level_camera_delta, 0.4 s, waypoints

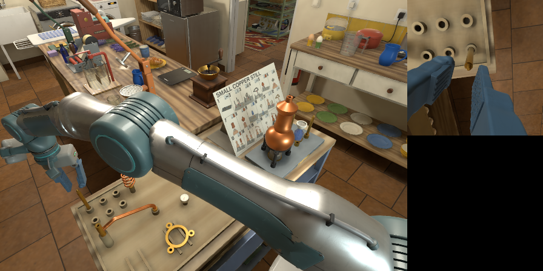R -434 577 437, 1 100 0, -96 1 -26, 26. Base. Camera 738, -2 66 75, 100 3 0

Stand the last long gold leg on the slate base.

R503555501 B500500500
